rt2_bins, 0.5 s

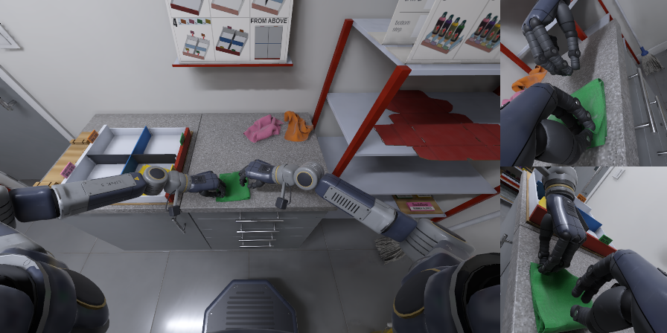R 466 11 73, 16 35 -92, 40 83 38, 8, tips 15 35 125, 24 58 126, 7 58 125, -10 40 66, -21 39 60. L 450 118 19, 10 -27 -96, -33 90 -29, 0, tips 16 -47 121, 24 -56 124, 5 -49 121, -10 -43 56, -22 -41 51. Base. Head 0 52. Camera 109 0 634, 61 0 -79, 0 -100 0

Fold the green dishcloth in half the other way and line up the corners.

0 128 119 131 130 126 126 236 128 128 128 128 128 128 128 128 128 128 128 128 128 128 128 136 121 156 81 111 140 255 128 128 128 128 128 128 128 128 128 128 128 128 128 128 128 128 128 128 128 128
